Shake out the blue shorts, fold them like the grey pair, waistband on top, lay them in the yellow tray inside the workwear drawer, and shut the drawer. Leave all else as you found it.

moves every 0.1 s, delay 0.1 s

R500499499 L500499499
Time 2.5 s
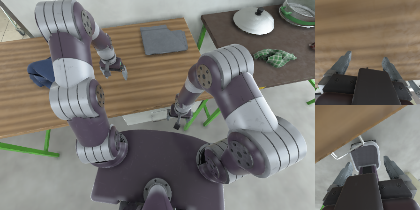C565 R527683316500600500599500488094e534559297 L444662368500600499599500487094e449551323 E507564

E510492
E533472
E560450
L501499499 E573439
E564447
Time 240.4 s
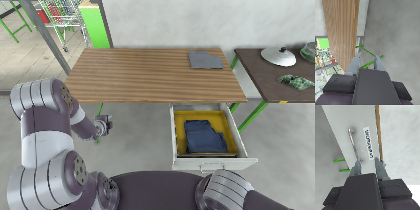C552 R588715286499517598500402517042e594638224 L433669353500573568500568427043e438559299 E500552

R489526506
R493516505
R497506502
hold
hold
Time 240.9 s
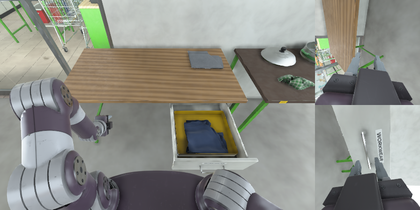C552 R585723288499518598500402518042e591645225 L433669353500573568500568427043e438559299 E500552

R499501507
R498502515
R497503519
R497503521
R496503521
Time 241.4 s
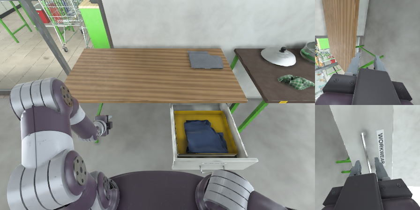C552 R584724294499519598500402519042e593646230 L433669353500573568500568427043e438559299 E500552

R496503521
R497503519
R497503517
R498502510
hold
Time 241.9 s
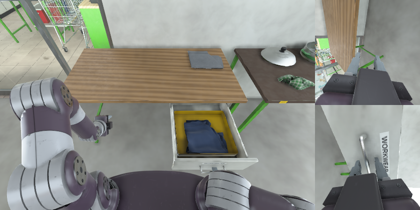C552 R583726304499518598500402518042e596648242 L433669353500573568500568427043e438559299 E500552

R500499500
hold
R500499500500501500494
hold
R499499500500500500494
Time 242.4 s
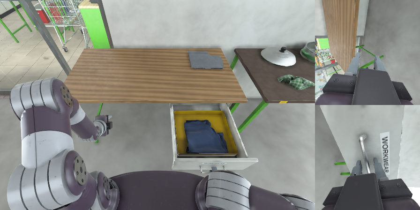C552 R583726305500518598500402518036e596648242 L433669353500573568500568427043e438559299 E500552

hold
R500500500500500500494
R500500500
R500499500500500500494
hold
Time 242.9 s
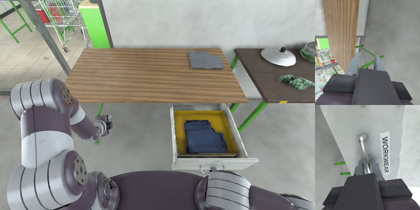C552 R583726305500518598500402518019e596648242 L433669353500573568500568427043e438559299 E500552

R499500500500500500494
R499500500
R500499500500500500496
R500499500
R500499500500500500496
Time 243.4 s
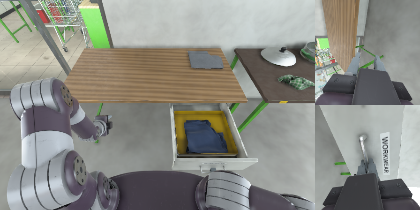C552 R583726305500518598500402518011e596649242 L433669353500573568500568427043e438559299 E500552

hold
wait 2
R500500508
R500500517
R500500522499500501500
R499500522
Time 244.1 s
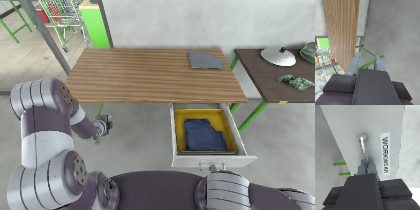C552 R583726310500518598499402518011e597649247 L433669354500573568500568427043e438559299 E500552

R499500522
R499500522
R499500523
R499501525
R499501526
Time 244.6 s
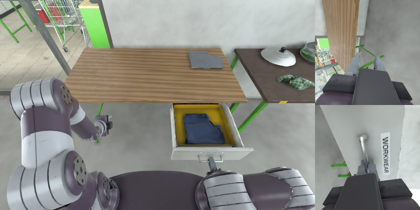C552 R583726322501519598499402519011e598648264 L433669354500573568500568427043e438559299 E500552

R499501526
R499501526
R499502527
R499502528499499501500
R499502528
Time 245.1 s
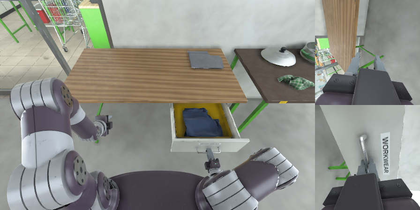C552 R583725337501518598499402518011e594648283 L433669354500573568500568427043e438559299 E500552

R499502529
R499502529
R499502529
R499502529
R499502530
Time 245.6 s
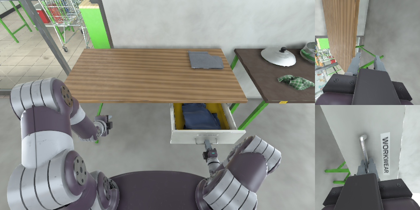C552 R583725352500518598500402518011e588647297 L433669353500573568500568427043e438559299 E500552

R499502530
R499502529
R499502529
R499502529
R499502529
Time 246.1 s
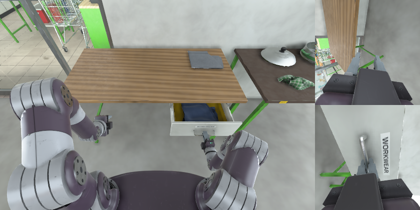C552 R583725368500518598500402518011e581647306 L433669353500573568500568427043e438559299 E500552

R499502528
R499502527
R499502527
R499502526
R499502525
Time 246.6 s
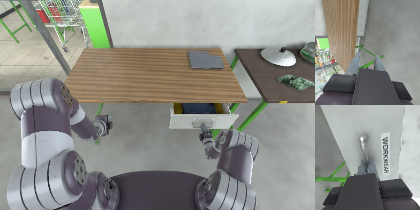C552 R583725383500518598500402518011e577648312 L433669353500573568500568427043e438559299 E500552

R499502525
R499502524
R499502523
R499501522
R499501522
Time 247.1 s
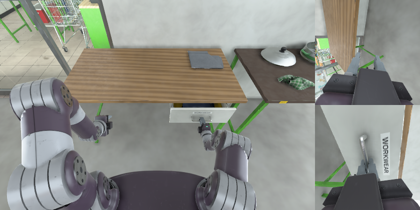C552 R583725397500518598500402518011e573651316 L433669353500573568500568427043e438559299 E500552

R499501521
R499501519
R499501515
R499501512
R499501509499500500500
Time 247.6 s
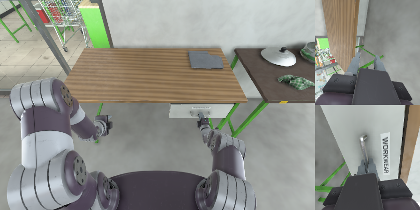C552 R583725408500518598500402518011e570656317 L433669353500573568500568427043e438559299 E500552

R499501508
R499501506
R499501507
R499501508
R499501509
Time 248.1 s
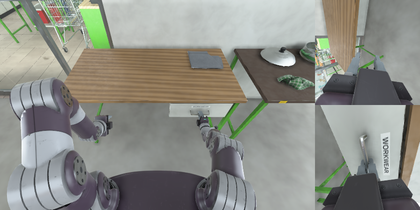C552 R583725410500519598500402519011e569657318 L433669354500573568500568427043e438559300 E500552

hold
hold
R499501505
R499501502500499501540
R498500502500499501540
R498500502500499500540
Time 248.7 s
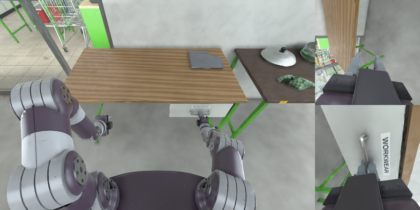C552 R583725409500519598500402519040e569657317 L433669353500573568500568427043e438559298 E500552

R499499499500500500516
hold
hold
hold
R500499500
hold
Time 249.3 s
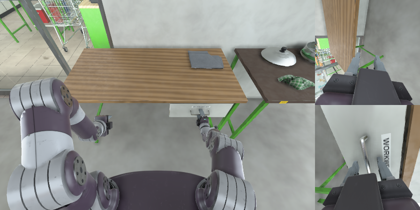C552 R583725409500519598500402519056e569657317 L433669353500573568500568427043e438559298 E500552

hold
hold
R501498491
R501497482
R501495478
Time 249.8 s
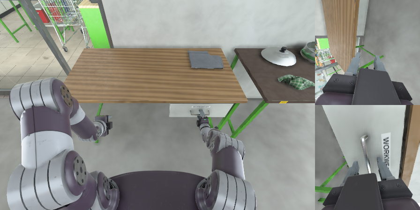C552 R583725407500519598500402519056e570656317 L433669353500573568500568427043e438559298 E500552

R500495477
R500494477
R499493476
R498492476499500500500
R497491477497500500500
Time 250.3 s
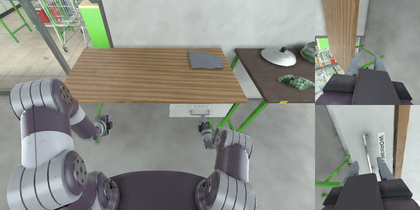C552 R583723395500519598500402519056e573648316 L433669353500573568500568427043e438559298 E500552

R496490478497499500500
R496489479497499500500
R496489481497500500500
R496490484497500500500
R498493490
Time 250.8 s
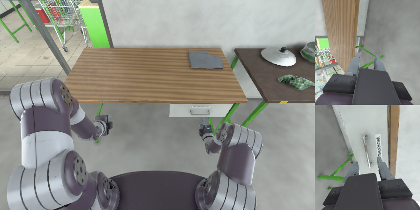C552 R581718384500526597500403526056e575636316 L433669353500573568500568427043e438559298 E500552

hold
hold
hold
R499495490499500500538 L500499499500500500540
R499491479 L500499499500500500540
R500488473499500500500 L499499499500500500534
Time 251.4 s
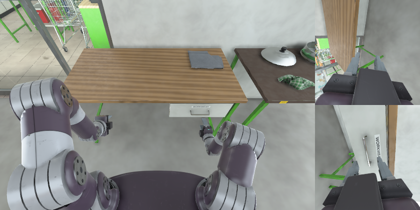C552 R580716379500528596500404528085e577631315 L433669353500573568500568427075e438559298 E500552

R501488472499500500500
R500488472499500500500
R500489472499500500500
R500489473499500500500
R500490476499500500500
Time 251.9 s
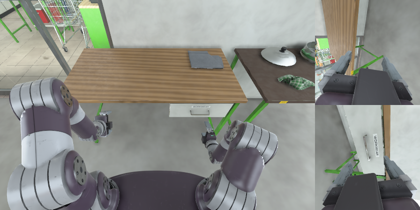C552 R580711366500530595500405530094e581625311 L433669353500573568500568427094e438559298 E500552

R500493485
hold
hold
hold
hold
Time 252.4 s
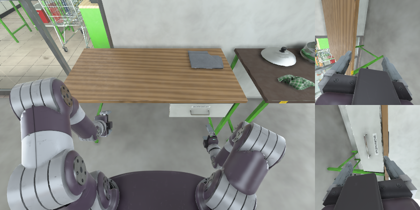C552 R581708360500531595500405531094e584622308 L433669353500573568500568427094e438559299 E500552

hold
hold
hold
hold
hold
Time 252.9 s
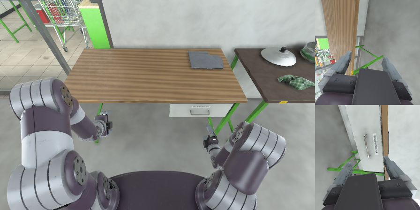C552 R581708360500531595500405531094e584622308 L433669353500573568500568427094e438559299 E500552

hold
hold
hold
hold
hold
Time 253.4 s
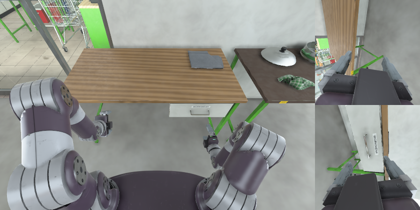C552 R581708360500531595500405531094e584622308 L433669353500573568500568427094e438559299 E500552

done
